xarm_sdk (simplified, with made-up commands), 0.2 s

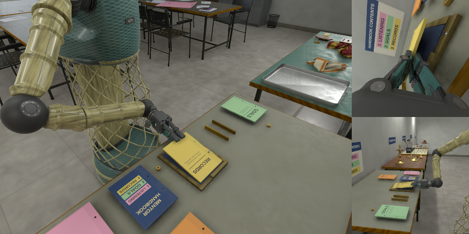R 624 -227 50, 96 -24 -16, -16 2 -99, 6. Base. Camera 964 -765 653, -43 66 -61, 84 55 0
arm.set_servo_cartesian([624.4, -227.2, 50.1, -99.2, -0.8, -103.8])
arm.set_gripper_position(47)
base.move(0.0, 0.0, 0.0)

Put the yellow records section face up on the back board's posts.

arm.set_servo_cartesian([624.5, -227.5, 51.3, -100.4, -0.9, -103.8])
arm.set_gripper_position(161)
